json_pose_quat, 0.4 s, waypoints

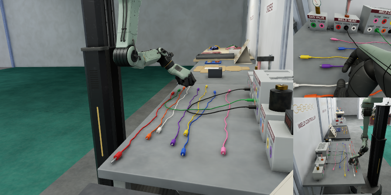R 307 271 41, 18 42 -89, 89 -46 -3, 10, tips 22 36 129, 23 77 131, 8 52 90, -14 49 80. Base. Camera 410 -1217 364, -23 94 -25, 97 23 -5
{"arm": {"position": [0.307, 0.271, 0.041], "rotation": [0.134, -0.831, -0.504, -0.192], "gripper": 0.010, "thumb": [0.022, 0.036, 0.129], "index": [0.023, 0.077, 0.131], "middle": [0.008, 0.052, 0.090], "ring": [-0.014, 0.049, 0.080]}, "base": [0.000, 0.000, 0.000]}

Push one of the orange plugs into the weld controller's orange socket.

{"arm": {"position": [0.267, 0.288, 0.031], "rotation": [0.153, -0.778, -0.582, -0.181], "thumb": [0.022, 0.035, 0.129], "ring": [-0.014, 0.048, 0.079]}}
